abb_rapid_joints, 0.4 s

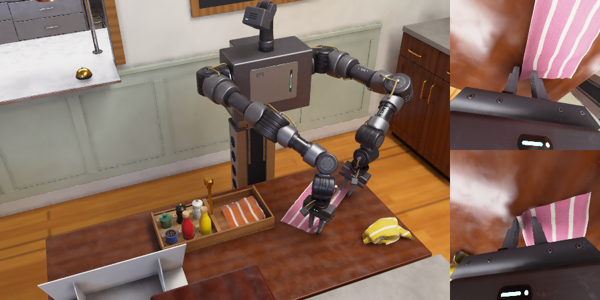R joints 88 -15 -135 36 -63 35 24, 628 -47 23, -6 -4 -100, -83 -56 7, 26. L joints 91 24 -118 93 -59 15 103, 485 172 23, -23 -16 -96, -80 -54 28, 24. Torso joints 768. Base. Camera 1726 -731 1272, -78 25 -57, 33 94 -4
T_ROB_R: MoveAbsJ [88.1,-15.0,-134.9,35.6,-63.2,35.0,24.5], vmax, fine, tool0;
T_ROB_R: g_MoveTo 26.0;
T_ROB_L: MoveAbsJ [91.2,24.2,-117.6,93.0,-59.1,15.5,102.9], vmax, fine, tool0;
T_ROB_L: g_MoveTo 24.0;
Set_torso [767.7];
Set_base [0.0,0.0,0.0];

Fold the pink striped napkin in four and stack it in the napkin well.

T_ROB_R: MoveAbsJ [86.8,-17.9,-140.2,29.3,-61.1,40.5,24.3], vmax, fine, tool0;
T_ROB_L: MoveAbsJ [92.0,24.0,-118.2,91.9,-59.7,14.8,102.0], vmax, fine, tool0;
